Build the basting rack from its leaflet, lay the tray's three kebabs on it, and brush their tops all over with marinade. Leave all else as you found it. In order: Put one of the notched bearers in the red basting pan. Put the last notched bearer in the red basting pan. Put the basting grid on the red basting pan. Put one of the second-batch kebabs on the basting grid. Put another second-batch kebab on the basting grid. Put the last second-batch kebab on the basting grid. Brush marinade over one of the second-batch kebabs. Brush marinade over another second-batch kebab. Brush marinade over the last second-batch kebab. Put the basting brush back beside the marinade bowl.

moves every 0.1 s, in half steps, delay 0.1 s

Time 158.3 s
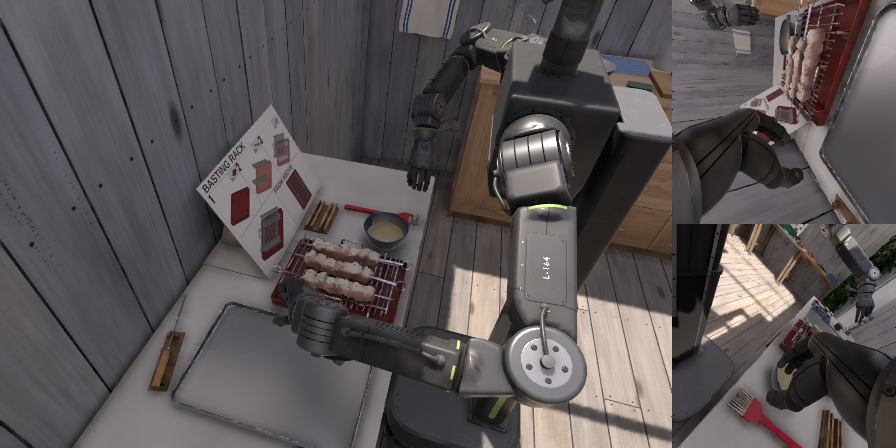C543 R567680485502600499479500402032t512517605i518562606m503561605r489561603l477563592e612616565 L481671372433571522469500405038t513486605i520435605m506435605r492466555l482467550e571630320

hold
hold
hold
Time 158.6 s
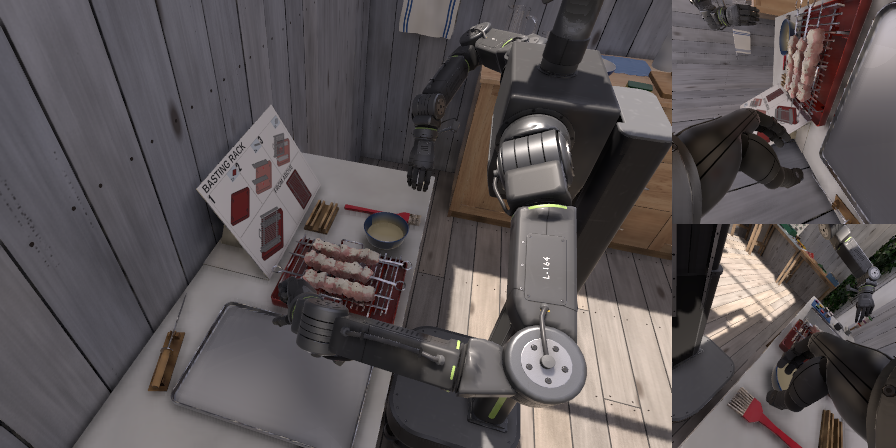C543 R567680485502600499479500402032t512517605i518562606m503561605r489561603l477563592e612616565 L481671372433571521469500405038t513486605i520435605m506435605r492466555l482467550e571630320

done
